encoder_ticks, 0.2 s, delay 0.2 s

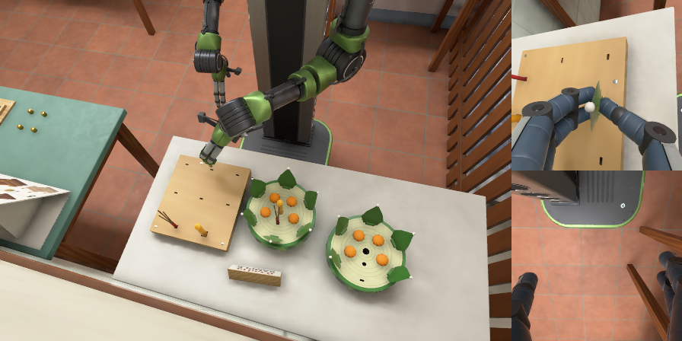R joints -6 -49 110 0 -102 1, 33 -226 742, -1 0 -100, 100 10 -1, 126, tips 0 -75 146, 12 74 147, -12 74 147. L joints -38 2 102 31 -103 28, 404 -130 905, 35 -50 -79, -91 0 -40, 1, tips 0 9 144, 12 -8 146, -12 -9 147. Torso joints 697. Base. Camera 774 187 1713, -39 -19 -90, -25 96 -9
1976,1495,3297,2053,890,2055,126,0,-75,146,12,74,147,-12,74,147,1621,2070,3208,2399,874,2370,1,0,9,144,12,-8,146,-12,-9,147,697,0,0,2048

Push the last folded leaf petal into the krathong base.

1976,1495,3297,2053,890,2055,126,0,-75,146,12,74,147,-12,74,147,1624,2074,3231,2391,855,2408,0,0,-16,130,12,12,136,-12,15,134,697,0,0,2048
